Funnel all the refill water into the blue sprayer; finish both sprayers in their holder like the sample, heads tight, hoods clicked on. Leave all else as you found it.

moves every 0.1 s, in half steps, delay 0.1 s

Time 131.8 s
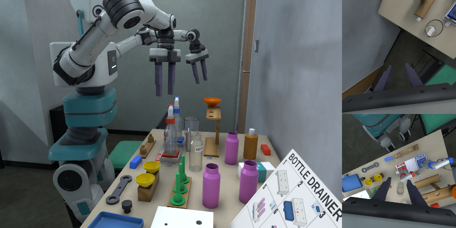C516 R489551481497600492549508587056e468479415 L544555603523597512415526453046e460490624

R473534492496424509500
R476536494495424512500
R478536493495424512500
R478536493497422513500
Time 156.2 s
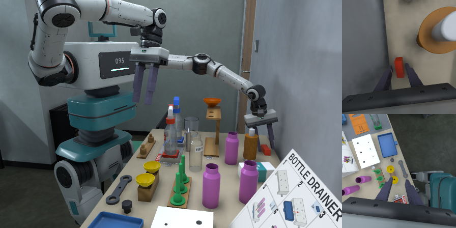C516 R473546438483596479423500563044e432478398 L606617498526597498404526509046e535525545

hold
hold
hold
hold
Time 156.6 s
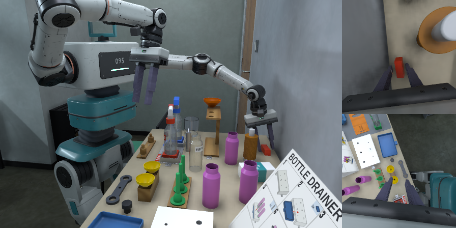C516 R473546438483596479423500563044e432478398 L606617498526597498404526509046e535525546

hold
hold
hold
hold
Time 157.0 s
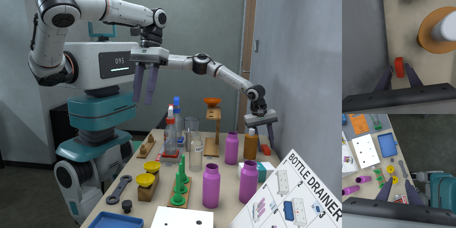C516 R473546438483596479423500563044e432478398 L606617498526597498404526509046e535525546

hold
hold
hold
L500500500500500500460
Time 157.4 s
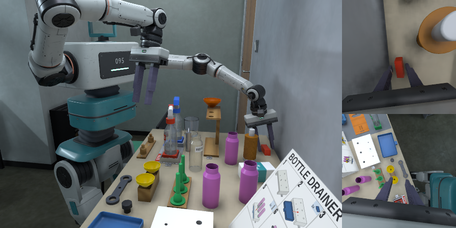C516 R473546438483596479423500563044e432478398 L606617498526597498404526509046e535525546

L500500500500500500460
L500500500500500500460
hold
hold
